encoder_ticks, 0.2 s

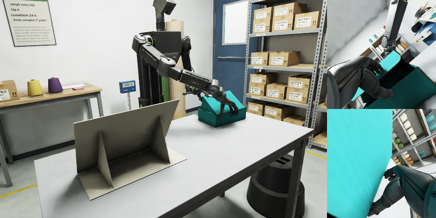R joints 63 11 -90 47 94 -34 -52, 617 -13 866, 18 -8 -98, 29 96 -3, 81, tips 13 -11 103, 17 88 105, 3 90 105, -11 90 102, -24 88 86. L joints -13 26 -45 112 -84 -34 95, 407 49 922, 73 -20 -65, -63 17 -76, 53, tips 13 -6 105, 18 -72 105, 3 -72 105, -11 -72 102, -23 -72 93. Torso joints 843. Base. Camera 1233 -1080 1281, -71 64 -29, 68 73 -5
2761,2173,1023,2577,3117,1657,1455,81,13,-11,103,17,88,105,3,90,105,-11,90,102,-24,88,86,1903,2345,1538,3322,1096,1666,3129,53,13,-6,105,18,-72,105,3,-72,105,-11,-72,102,-23,-72,93,843,0,0,2048

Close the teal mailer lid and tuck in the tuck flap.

2761,2173,1020,2579,3113,1661,1467,81,14,-11,103,18,89,105,3,90,105,-10,89,102,-23,87,87,1934,2325,1545,3296,1223,1684,3030,53,13,-7,105,18,-72,105,4,-72,106,-10,-73,102,-23,-75,92,843,0,0,2048
